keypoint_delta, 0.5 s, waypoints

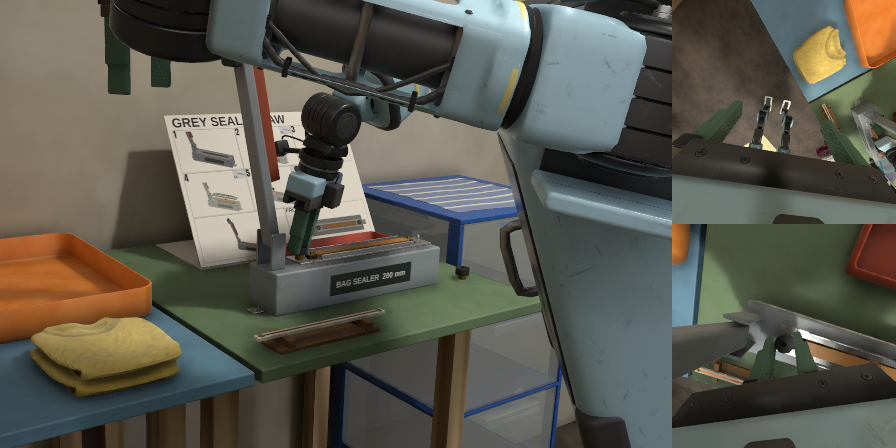R -44 340 1294, -20 98 7, 39 1 92, 25. L -201 61 884, 0 100 0, 13 0 99, 110. Base. Camera 441, 1 23 97, 100 -4 0

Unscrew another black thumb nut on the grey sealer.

R502500515521500475474500467 L500500500 B500500500
